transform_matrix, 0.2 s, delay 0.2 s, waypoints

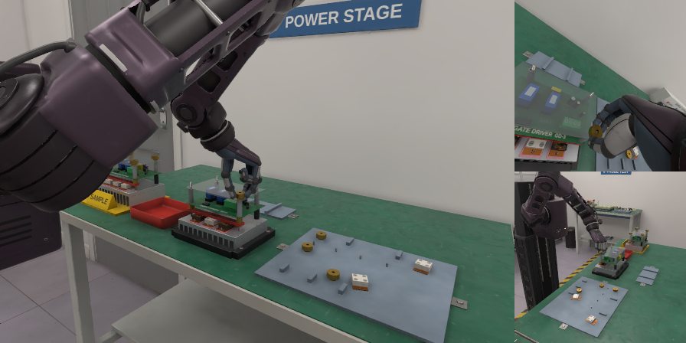R 443 -89 124, 0 0 -100, 91 -40 0, 14, tips 13 26 104, 19 53 105, 5 51 104, -8 33 52, -17 33 47. Base. Camera -59 -476 324, 80 55 -24, 57 -82 2
matrix: 0.404 0.915 -0.003 0.443 0.915 -0.404 0.000 -0.089 -0.001 -0.002 -1.000 0.124; gripper: 0.014; thumb: 0.013 0.026 0.104; index: 0.019 0.053 0.105; middle: 0.005 0.051 0.104; ring: -0.008 0.033 0.052; little: -0.017 0.033 0.047
base: 0.000 0.000 0.000

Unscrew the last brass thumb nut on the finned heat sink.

matrix: -0.503 0.864 -0.001 0.444 0.864 0.503 -0.005 -0.090 -0.004 -0.004 -1.000 0.124; gripper: 0.000; thumb: 0.013 0.044 0.098; index: 0.018 0.044 0.102; middle: 0.005 0.045 0.101; ring: -0.008 0.033 0.050; little: -0.017 0.033 0.045
